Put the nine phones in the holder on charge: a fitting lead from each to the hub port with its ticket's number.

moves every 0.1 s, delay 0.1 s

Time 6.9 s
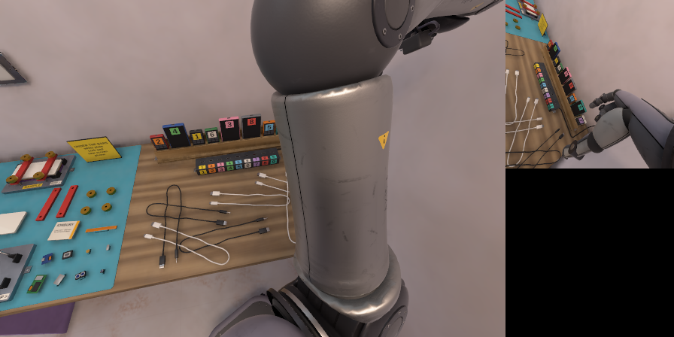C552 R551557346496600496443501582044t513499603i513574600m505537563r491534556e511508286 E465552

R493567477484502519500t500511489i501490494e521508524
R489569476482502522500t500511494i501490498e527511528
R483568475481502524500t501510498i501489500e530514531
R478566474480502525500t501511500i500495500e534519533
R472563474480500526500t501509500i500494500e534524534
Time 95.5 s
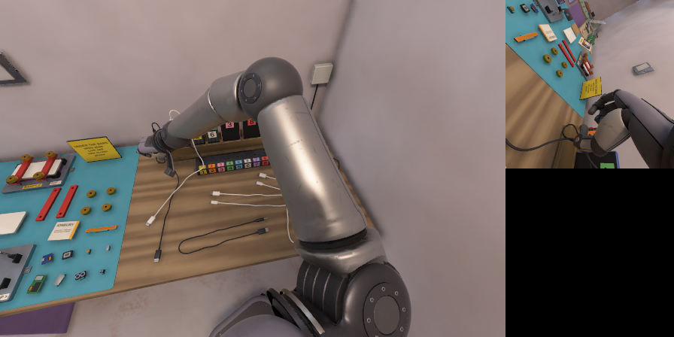C552 R422621350483597518404480519012t514522591i515557592m505537563r492533555e506539315 E465552

R493529448457509507500
R496531448460508506500
R498535452465507505500
R500538459471506504500
R500537471481504503500
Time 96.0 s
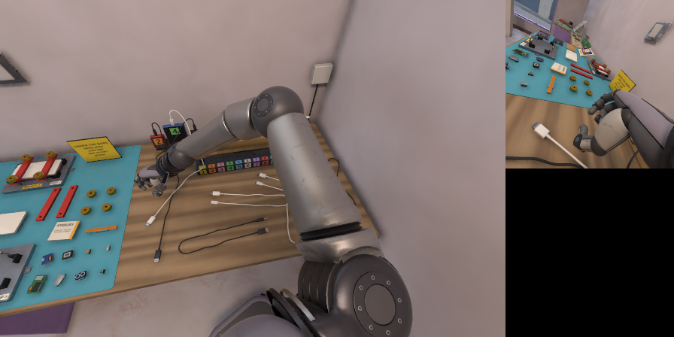C552 R419636327474590465409489540012t514522591i515557592m505537563r492533555e511555322 E465552

R500532483
R500521492
hold
hold
hold
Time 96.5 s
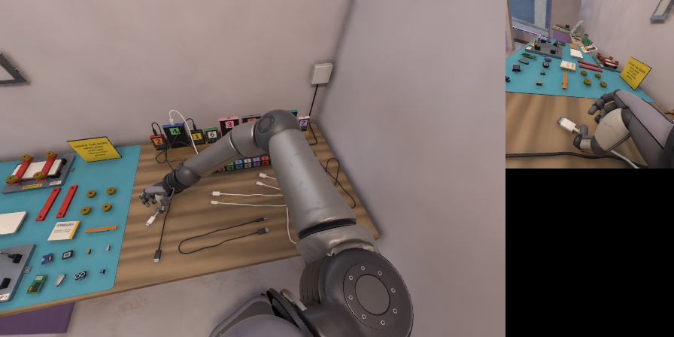C552 R419645323472586458410491542012t514522591i515557592m505537563r492533555e512565324 E465552

R496506492
R493513486
R492518483
R494518486
R496515491
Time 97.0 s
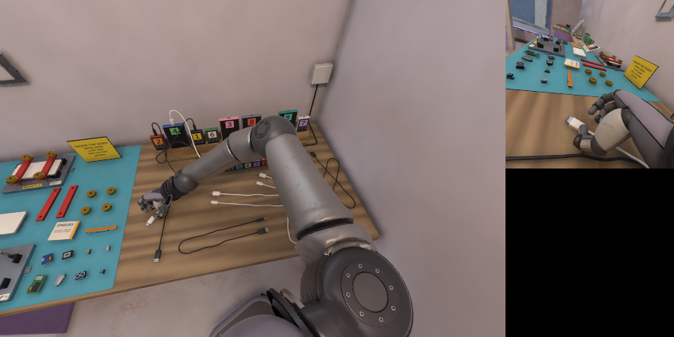C552 R417650318472586458410491542012t514522591i515557592m505537563r492533555e510570323 E465552

R499512496
R499508498
R500505499
hold
R500501499
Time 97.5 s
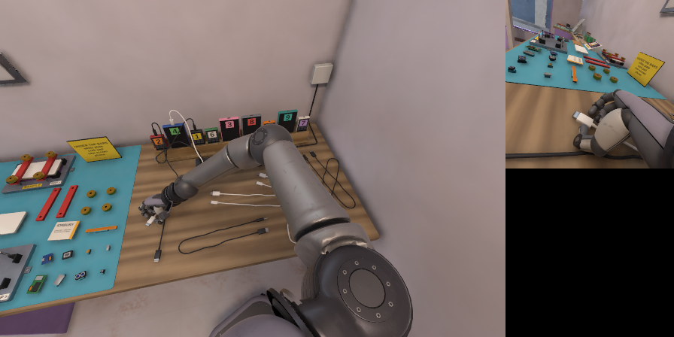C552 R417654318472586458410491542012t515522590i515557592m505537563r492533555e509573323 E465552

Rt500504500i500496500
Rt499505500i500495500
Ri500495500
Rt500503500i501495500
Ri501494500
Rt499498500i500498499m500500499
Rt500503498i501495496m500500498r500501498
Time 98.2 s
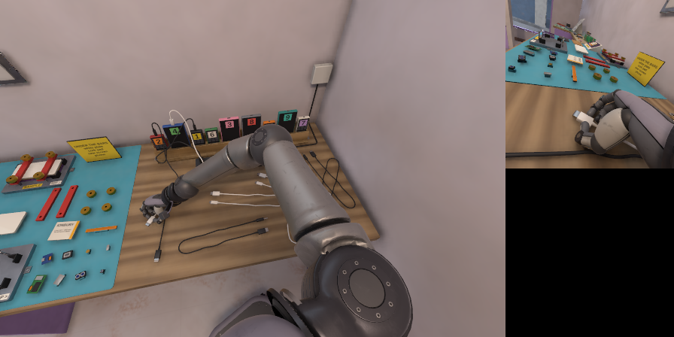C552 R417654318472586458410491542005t515526591i515551593m505536563r492533555e509573323 E465552

Rt500508496i501491494m500500497r500500497
Rt501510496i502491495
Rt500506497i501494497m500500497r500500498
R500498499t500503498i501497498r500500498
R500495499m500500497r500500498
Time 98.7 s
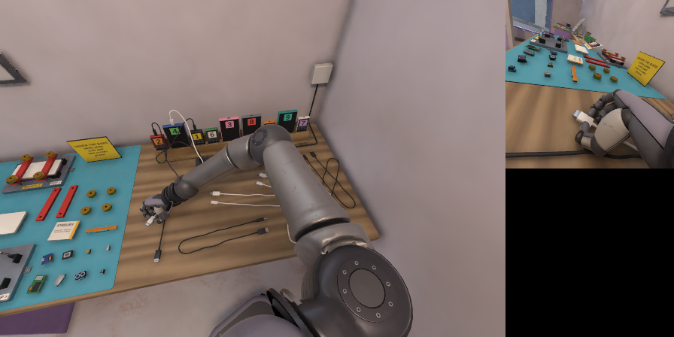C552 R417654318472586458410491542005t515526590i515550591m505537559r492534552e509573323 E465552

R500491499r500500498
R500484499m501500497r500500498
R499480499t500504499i500495499r500500498
R499483499
Rm500501498r500501499
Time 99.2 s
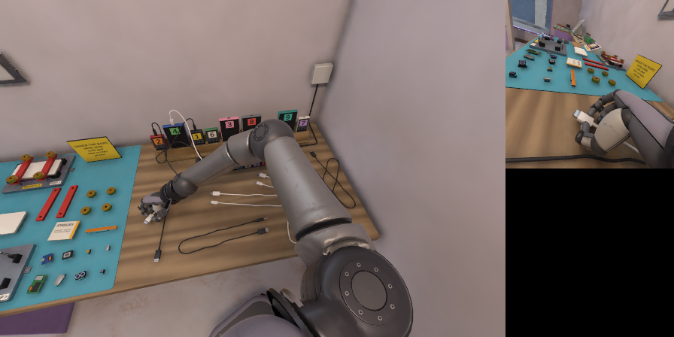C552 R417648318472586458410491542005t515526590i515550592m506537555r492534549e509568323 E465552

hold
R500499499
Rt501505498r500501499
hold
R501499499
